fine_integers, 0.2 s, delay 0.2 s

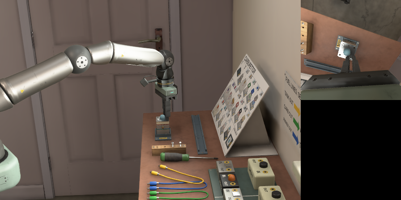R 760 -44 87, 0 0 -100, 21 98 0, 8. Base. Camera -308 -1557 845, 51 78 -35, 82 -56 -5
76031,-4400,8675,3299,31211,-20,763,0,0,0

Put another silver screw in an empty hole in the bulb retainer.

76032,-4408,8572,3299,31203,107,2263,6,3,-1
